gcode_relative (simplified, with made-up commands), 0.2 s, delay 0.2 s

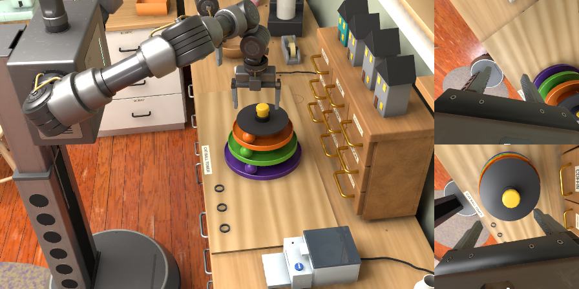R 601 -31 1092, 1 0 -100, 99 -11 0, 110. L 464 274 1071, 0 0 -100, 76 -64 0, 64. Base. Camera 529 -1305 2020, -3 76 -65, 100 -1 -5

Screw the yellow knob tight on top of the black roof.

T1 G91 G1 X-30.0 Y-44.8 Z3.9
